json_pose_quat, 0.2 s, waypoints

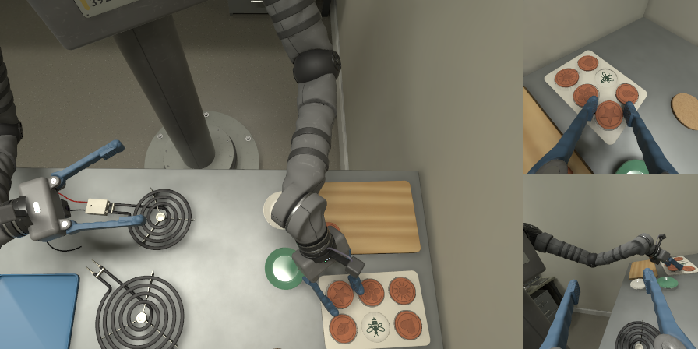R 406 -135 228, 7 100 -7, 99 -8 -13, 124. L 745 150 38, 68 14 -72, 20 -98 0, 52. Camera 683 -4 826, -30 14 -94, 43 90 0
{"right": {"position": [0.406, -0.135, 0.228], "rotation": [0.496, -0.566, -0.463, -0.469], "gripper": 0.124}, "left": {"position": [0.745, 0.150, 0.038], "rotation": [0.039, -0.922, -0.092, -0.373], "gripper": 0.052}}

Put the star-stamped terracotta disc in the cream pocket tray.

{"left": {"position": [0.745, 0.150, 0.030], "gripper": 0.048}}
